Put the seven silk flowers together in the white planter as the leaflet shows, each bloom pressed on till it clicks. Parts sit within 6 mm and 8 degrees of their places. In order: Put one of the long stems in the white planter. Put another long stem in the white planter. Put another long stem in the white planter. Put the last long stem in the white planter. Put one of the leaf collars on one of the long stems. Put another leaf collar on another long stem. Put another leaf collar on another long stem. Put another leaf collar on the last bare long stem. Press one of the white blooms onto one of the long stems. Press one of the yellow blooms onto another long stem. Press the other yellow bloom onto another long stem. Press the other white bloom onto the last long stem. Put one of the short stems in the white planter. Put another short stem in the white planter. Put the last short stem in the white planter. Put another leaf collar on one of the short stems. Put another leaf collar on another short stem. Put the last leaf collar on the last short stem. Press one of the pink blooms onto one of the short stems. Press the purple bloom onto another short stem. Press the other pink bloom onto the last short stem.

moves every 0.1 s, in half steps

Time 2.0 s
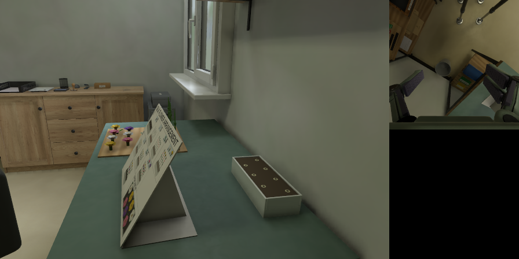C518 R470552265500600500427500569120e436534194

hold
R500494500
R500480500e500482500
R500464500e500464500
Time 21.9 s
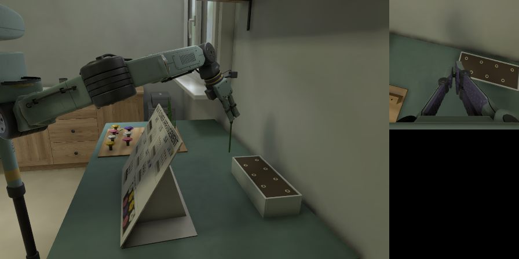C518 R535564474548585523543500409004e454525388

hold
R509502499
R525502496
R545504492
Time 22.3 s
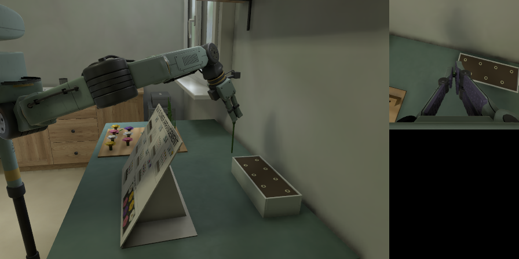C518 R539564474548585523543500410004e454526389

R563506490
R577508486
R584508485
R572508487
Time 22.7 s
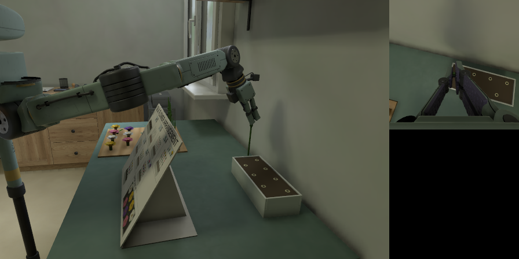C518 R556566471547585523543501410004e459530397

R552508491499502496500
R532508494
R515510499
R506514500
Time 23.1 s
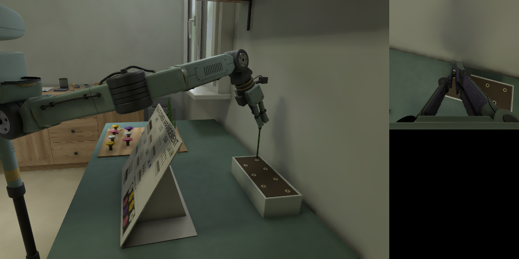C518 R562568470549584523542500409004e461533402

R503518499500500500500
R499520497
R498520499
R500524500
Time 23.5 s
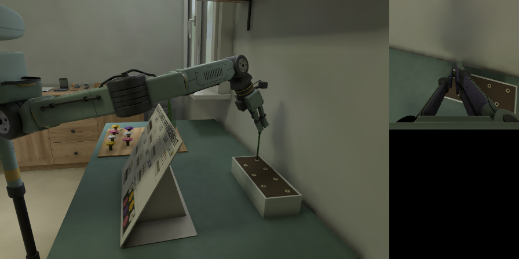C518 R562573470549584522542500409004e461535401

R499526502
R500526500
R500522500
R500514500
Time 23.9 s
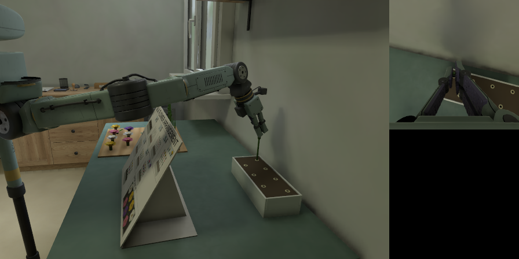C518 R562578470549584523542500409004e462537400

hold
hold
R500504500499500502524
hold
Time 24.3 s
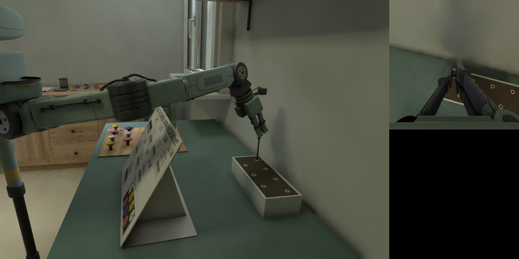C518 R562578470549584522542500409005e462537400

hold
hold
hold
hold
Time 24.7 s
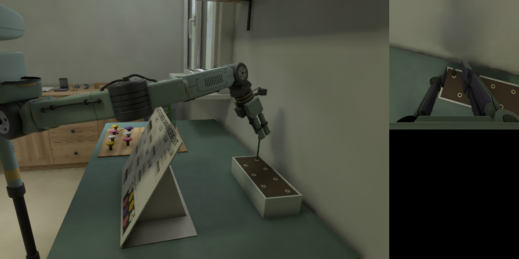C518 R562578470549585522542500409030e462537400

R500498500
R492492497
R484484492
R473474486
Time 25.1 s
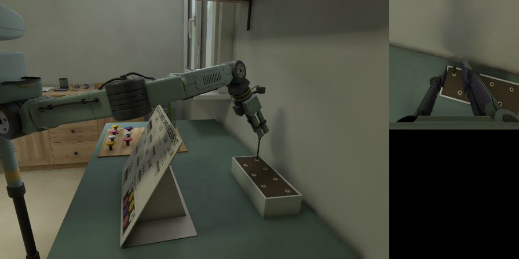C518 R559576469549584522542500409030e461536398

R465468484
R458464486
R452462492
R444472510
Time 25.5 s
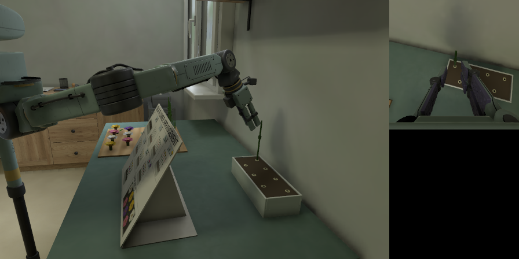C518 R551569466549584522542500409030e457531390

R438484533500502500500
R427490553500506500500
R419490563500508500500
R415490568500508500500e501488515
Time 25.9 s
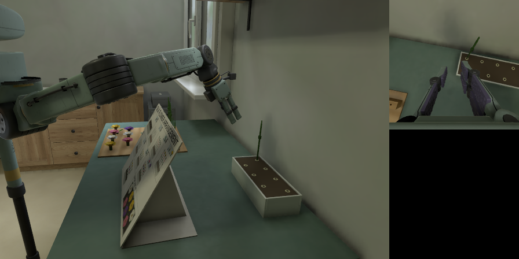C518 R533565478551584520538499407030e454524389

R415492568501510503500e509498522
R416492566501512503500e515508529
R416490566500514500500e515500537
R415492568500514500500e517502548
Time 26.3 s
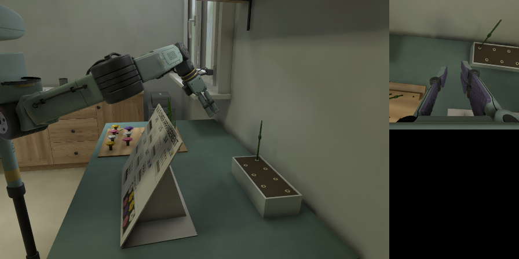C518 R514563492553584516529500404030e456525395

R416490566500516500500e518500557
R416492566500516500500e516492565
R418490565501516498500
R434494562500514500500
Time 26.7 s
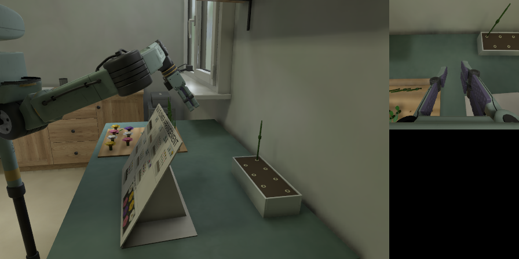C518 R496561506555583510517500402030e459522408

R447496562500512500500
R451498574500514500500
R451498587500514500500
R448498594501514498500
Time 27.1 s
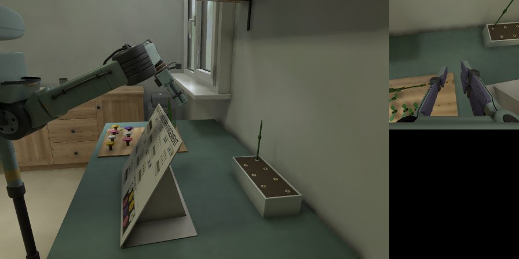C518 R485561523556583504507500400030e459518427

R448500594501514498500
R448500596501512498500
R448500594501510498500
R448500594500510500500
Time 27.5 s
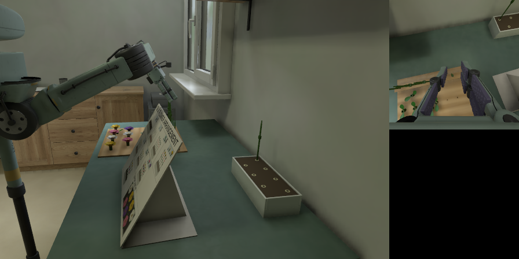C518 R473561543557582498497500400030e453518452

R448502594500508500500
R448514594
R452526589501502498500
R464540574
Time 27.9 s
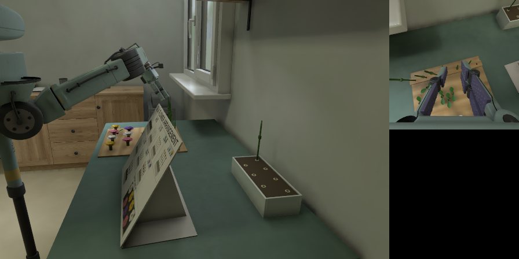C518 R464564561557582496493499400030e443521474

R473548558
R485540537
R493526519
R497512508
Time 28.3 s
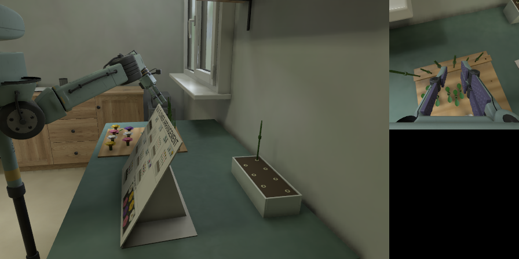C518 R459572570557582496493499400030e438526483

R499506504
hold
R500502500
hold
R500500500
R502500501
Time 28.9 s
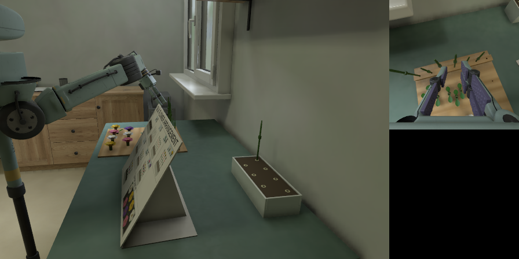C518 R459573570557582496494500400030e438527483

R509508499
R516518497
R527528495
R535532495
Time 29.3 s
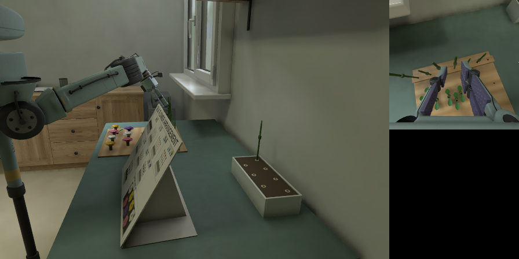C518 R463576570557582496494500400030e440529482

R535530497
R528526497
R524520498
R520516496
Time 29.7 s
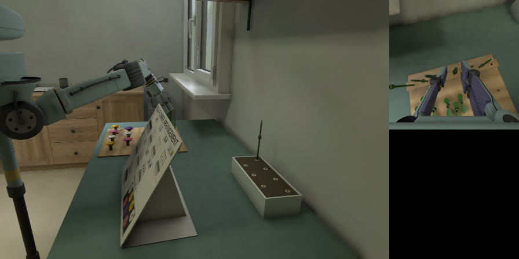C518 R469581569557582496494500400030e442532481

R513508498
R504504499
hold
R500500500501500498470
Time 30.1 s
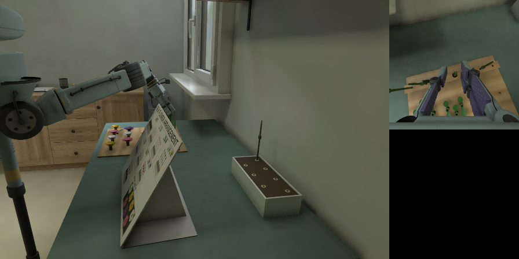C518 R471583569557582496494500400030e443532481

hold
hold
hold
hold
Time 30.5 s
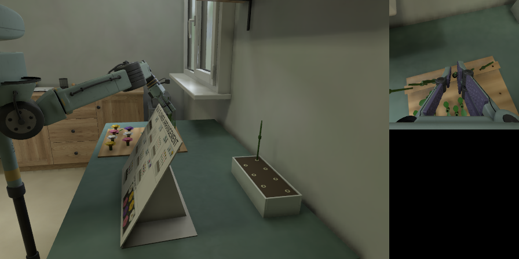C518 R471583569558582497494500400008e443532481

hold
hold
hold
hold
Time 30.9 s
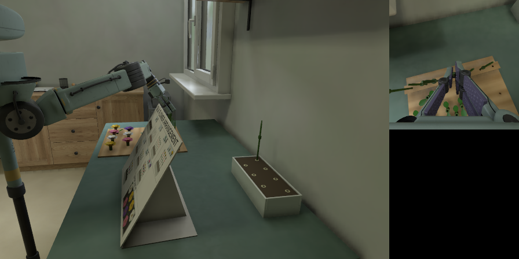C518 R471583569558582496494500400004e443532481

hold
hold
hold
R499488502
R497476501
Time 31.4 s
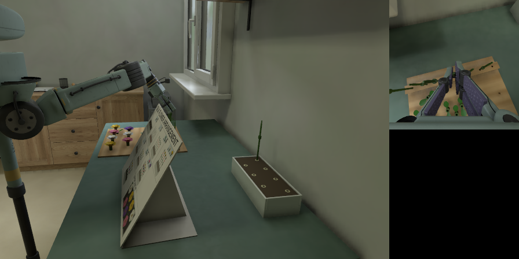C518 R471581569558582496494500400004e442532481

R498462499
R500454500
R503448497501500503500
R509454493
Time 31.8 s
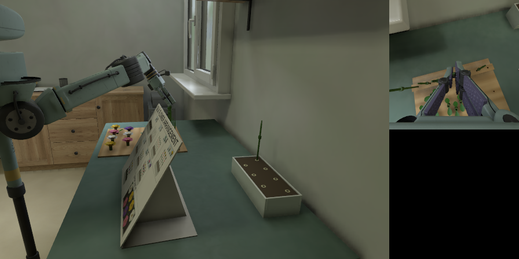C518 R471572569557582497494500400004e441528481

R524464479500498500500
R542476466
R560484449500496500500
R573486436500494500500
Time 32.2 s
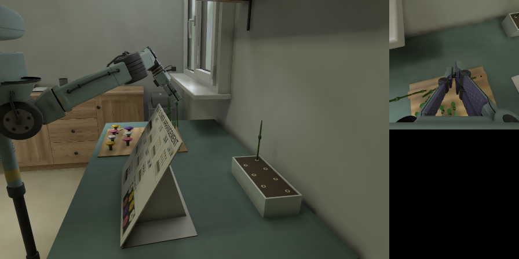C518 R481567560557582498496500400004e445524473

R580488428500490500500
R581490426499488502500
R577494425499486502500e539502412
R574494422499486502500e539516412
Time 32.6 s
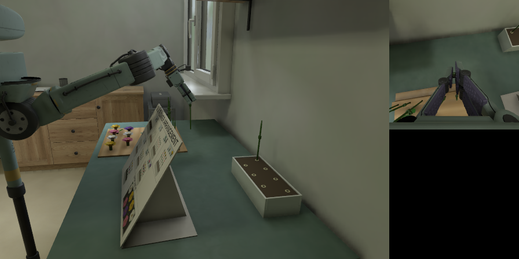C518 R498565544557582504506500400004e455523455

R573496417499484502500
R569498416499484502500
R562500413500482500500
R559502408500482500500
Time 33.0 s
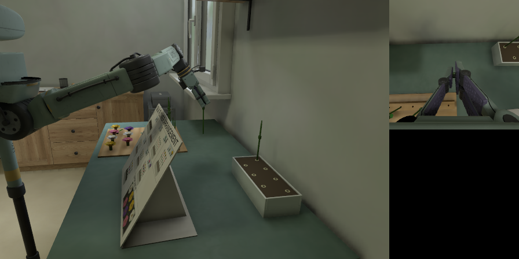C518 R513564526555583511519500402004e461525434

R554502406499482502500
R551500403499482502500
R543500401499484502500
R539500399499484502500
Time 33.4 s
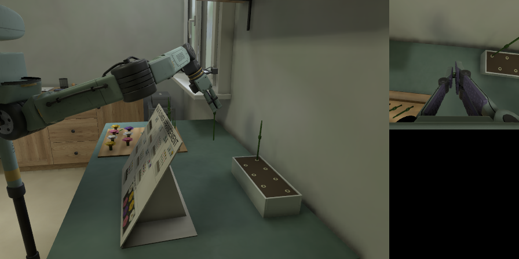C518 R524564505553583517531500405004e462527413

R537502399499486502500
R535502398499488502500
R535500398499488502500
R534500397499490502500
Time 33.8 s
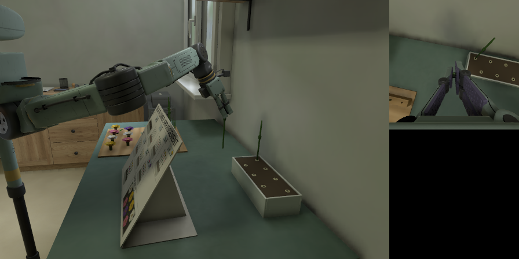C518 R532564482550584522540500409004e458531394

R534500397500494500500
R533502399
R530502409500498500500
R524500424
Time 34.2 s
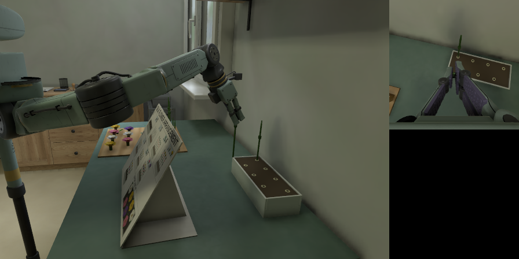C518 R538564464549584524543501410004e453534381

R515500446
R507500467
R503500484
R502500494
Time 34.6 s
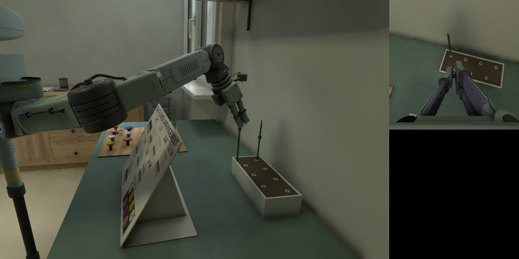C518 R540564456549584524543501410004e451536376

hold
hold
R511500498
R525502496
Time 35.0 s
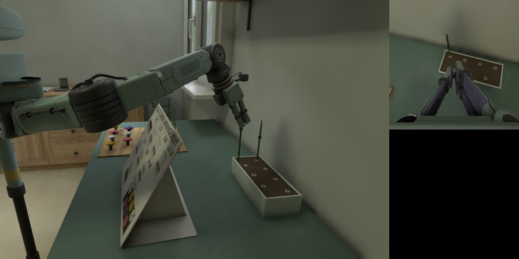C518 R541564455549584524543500410004e451536377

R544504494
R562504492
R574506488499500497500
R579508487
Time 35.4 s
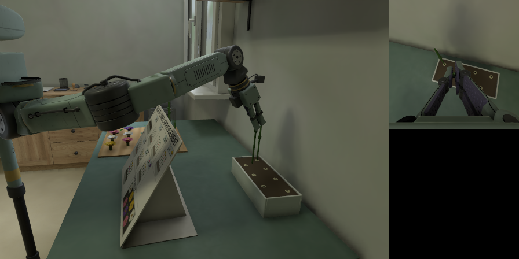C518 R556566453549584524543500410004e456537384

R567508489
R547506493
R527508497499502497500
R513512498
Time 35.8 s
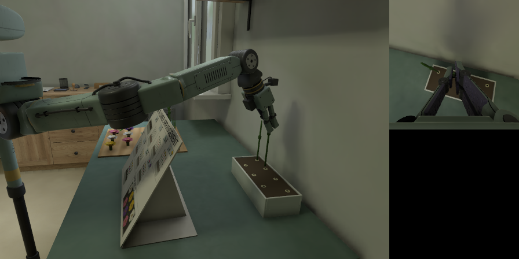C518 R565568452550584523543500410004e460538392

R504516499
R503516499
R500518500
R500522500
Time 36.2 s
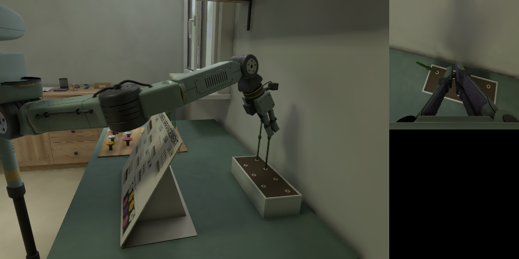C518 R565571452550584523542499409004e460540392

R500526500
R500526500
R500524500
R500520500
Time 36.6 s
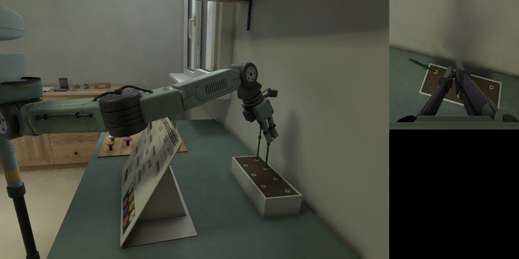C518 R565577452550584523542499409004e460543391

R500512500
hold
hold
R500504500500500500524
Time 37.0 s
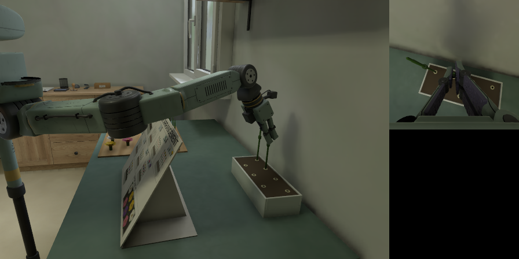C518 R565577452550584523542499409005e460543390

hold
hold
hold
R500498500
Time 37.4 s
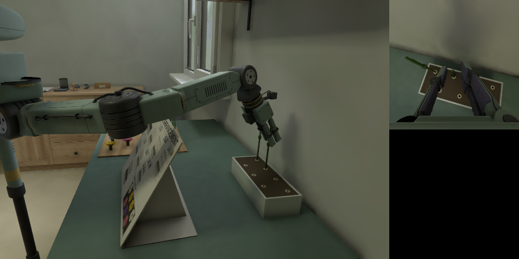C518 R565578452550584523542499409030e460544390

hold
R494496498
R487488494
R479480488
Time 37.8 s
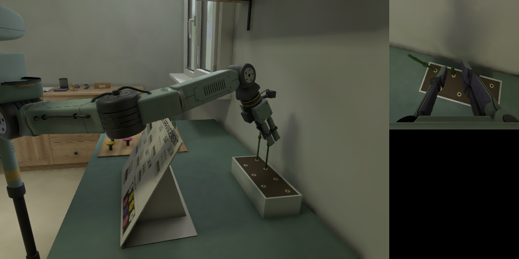C518 R563576451550583523542499409030e459543389

R471472486
R465466486
R458462487
R455470501e484490473
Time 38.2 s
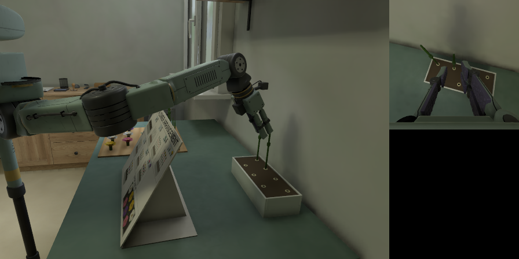C518 R556570448550583523542499409030e455539382

R455484527
R452498553
R445504574
R441502585
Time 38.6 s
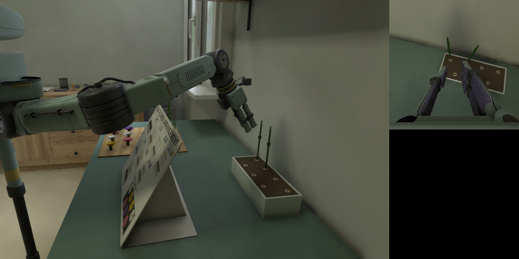C518 R544568461550583523542499409030e454538380

R438502587
R438504587
R437504590502498501500
R438504588
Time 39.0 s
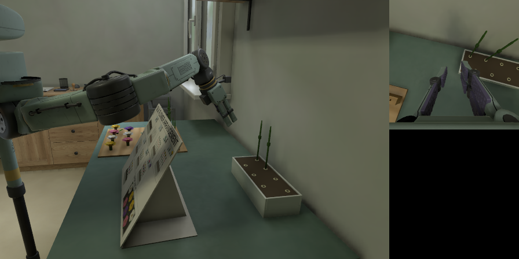C518 R532569477550583523543499410030e456534386

R435506590
R438504588500498500500
R437504590
R438504587
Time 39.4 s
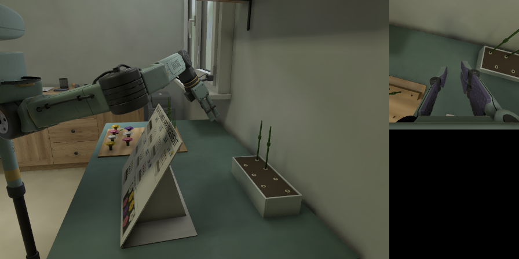C518 R516570499550583524543499410030e459531396

R436504588
R436502586501500498500
R438504587
R438504588503498499500
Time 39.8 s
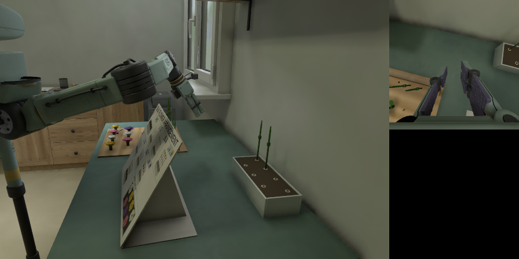C518 R502571518551583524543499410030e462528411

R438504588
R438504588
R435504590
R438502587
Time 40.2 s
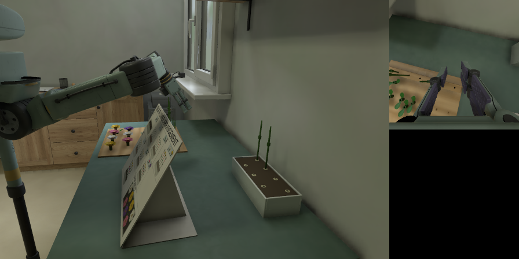C518 R487571537551582525544500410030e462526429

R436502588
R438504587501498498500
R435504590
R436504588
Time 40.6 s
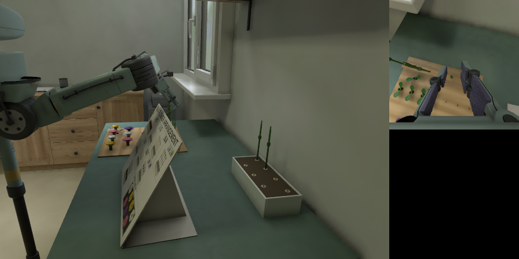C518 R475572554551582525545500410030e458526449

R438502587
R440502583
R447502573
R459502556
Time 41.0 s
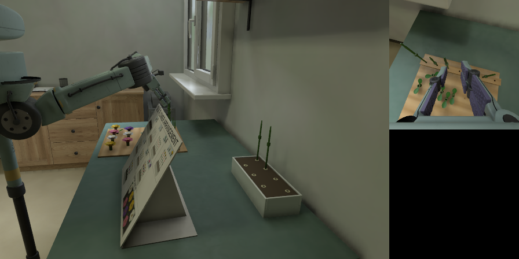C518 R461573573551582525545499410030e450527468

R475502536
R487502519
R495500509
R497500503
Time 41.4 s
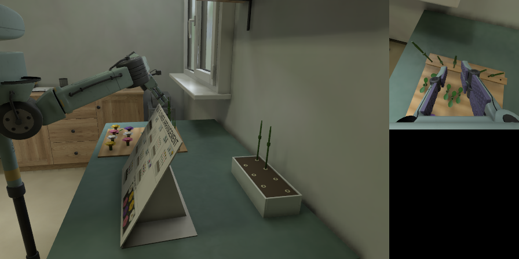C518 R458573577552582525545499410030e447528473

hold
hold
R508508503502500501500
R514518507
R524528510
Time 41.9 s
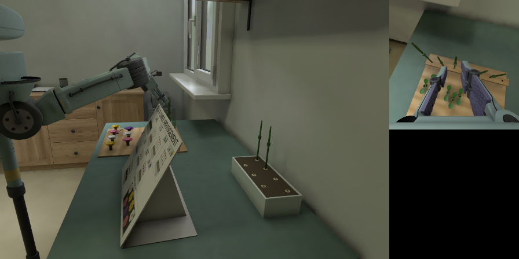C518 R459574577551582526545500411030e447529473

R527530514
R527528514
R526524511
R522520510
